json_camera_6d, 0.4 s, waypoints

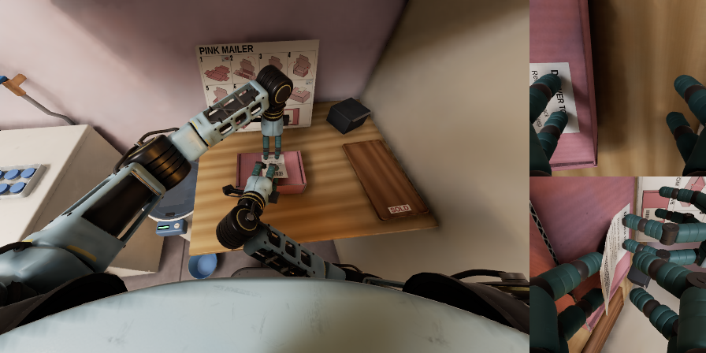R 14 -8 525, 30 -48 82, -1 -86 -50, 22, tips 18 -18 130, 19 20 131, -19 19 131, -19 -19 131. L 20 -117 612, -1 43 90, -4 -90 43, 92, tips 18 54 131, 19 -54 131, -19 -54 131, -19 54 131. Base. Head 0 58. Camera 1402, 0 -53 -85
{"right": {"position": [0.014, -0.008, 0.525], "rotation": [-0.954, -0.144, 0.263, -0.008, -0.865, -0.502], "gripper": 0.022, "thumb": [0.018, -0.018, 0.130], "index": [0.019, 0.020, 0.131], "middle": [-0.019, 0.019, 0.131], "ring": [-0.019, -0.019, 0.131]}, "left": {"position": [0.020, -0.117, 0.612], "rotation": [-0.999, 0.036, -0.028, -0.044, -0.902, 0.430], "gripper": 0.092, "thumb": [0.018, 0.054, 0.131], "index": [0.019, -0.054, 0.131], "middle": [-0.019, -0.054, 0.131], "ring": [-0.019, 0.054, 0.131]}, "base": [0.000, 0.000, 0.000], "head": [0.000, 1.012]}

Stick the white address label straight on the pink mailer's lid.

{"right": {"position": [0.016, -0.007, 0.525], "rotation": [-0.956, -0.136, 0.259, -0.013, -0.865, -0.502], "gripper": 0.030, "thumb": [0.019, -0.025, 0.130], "index": [0.019, 0.013, 0.129], "middle": [-0.019, 0.013, 0.129], "ring": [-0.019, -0.021, 0.129]}, "left": {"position": [0.021, -0.116, 0.616], "rotation": [-0.999, 0.036, -0.033, -0.046, -0.909, 0.414], "gripper": 0.093, "thumb": [0.019, 0.054, 0.132], "index": [0.019, -0.054, 0.131], "middle": [-0.019, -0.054, 0.131], "ring": [-0.019, 0.054, 0.131]}, "base": [0.000, 0.000, 0.000], "head": [0.000, 1.012]}
